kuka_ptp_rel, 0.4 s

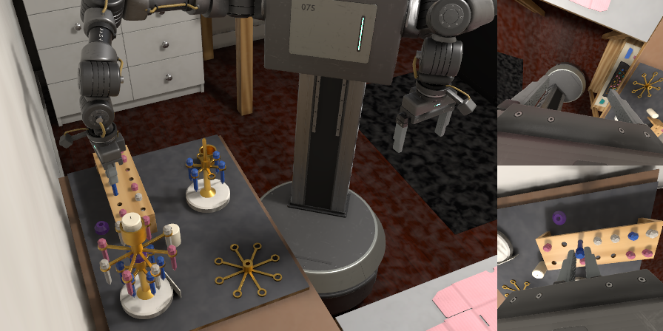R joints 108 49 -123 83 -71 14 -10, 550 -467 147, 0 0 -100, -74 -67 0, 17. L joints 140 34 -125 128 -62 29 -139, 420 248 312, 0 0 -100, 67 -74 0, 110. Torso joints 685. Base. Camera 1465 125 1116, -72 -19 -67, -25 97 0

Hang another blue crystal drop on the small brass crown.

R: PTP_REL {A1 13.16, A2 2.60, A3 -4.42, A4 12.92, A5 -3.84, A6 3.36, A7 -5.19}
R: GRIP(8.9)
L: PTP_REL {A1 0.12, A2 -0.13, A3 0.10, A4 -0.04, A5 -0.03, A6 0.19, A7 0.10}
SET_torso({t1 -0.9})
